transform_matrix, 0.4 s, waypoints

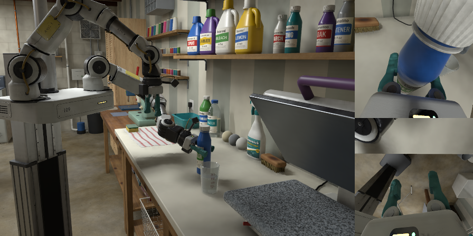R 458 -6 280, 0 0 -100, 87 -49 0, 58. L 619 132 114, 94 -4 -34, -4 -100 1, 59. Camera 960 -883 464, -41 89 -20, 91 42 0
right matrix: 0.494 0.869 -0.002 0.458 0.869 -0.494 -0.002 -0.006 -0.002 -0.001 -1.000 0.280; gripper: 0.058
left matrix: 0.345 -0.044 0.938 0.619 -0.009 -0.999 -0.044 0.132 0.939 0.006 -0.345 0.114; gripper: 0.059

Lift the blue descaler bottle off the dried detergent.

right matrix: 0.707 0.708 0.003 0.457 0.708 -0.707 0.001 -0.006 0.003 0.001 -1.000 0.280
left matrix: 0.339 -0.021 0.941 0.518 -0.006 -1.000 -0.020 0.090 0.941 0.001 -0.339 0.115; gripper: 0.049
